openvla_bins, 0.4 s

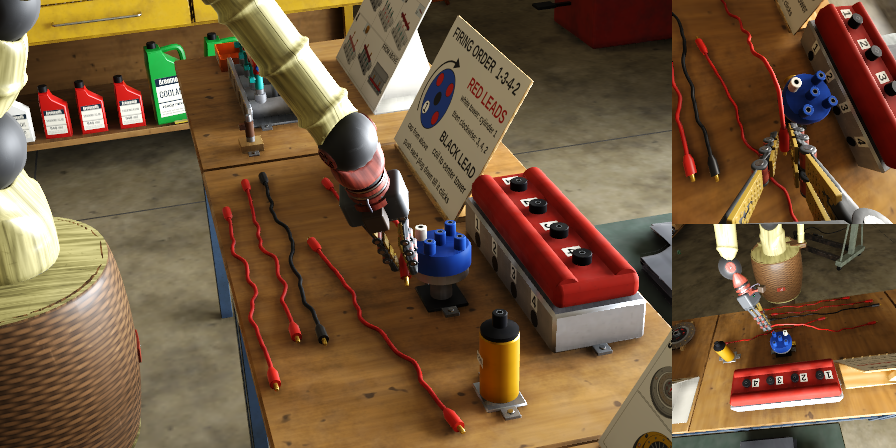R 102 53 1668, 31 60 74, 95 -20 -24, 15. Camera 951, -6 -88 -47

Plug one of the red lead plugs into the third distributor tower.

138 104 118 206 146 128 0
